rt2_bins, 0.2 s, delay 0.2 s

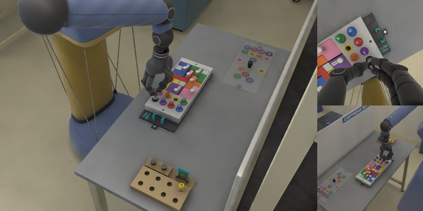R 568 -161 950, -6 -6 -100, -38 -92 8, 5, tips 0 -16 176, 15 11 177, -15 13 179. Base. Camera 1200 -902 1916, -43 52 -74, 76 65 1

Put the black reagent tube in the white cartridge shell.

0 129 128 125 128 128 128 255 128 128 128 128 128 128 128 128 128 128 128 128
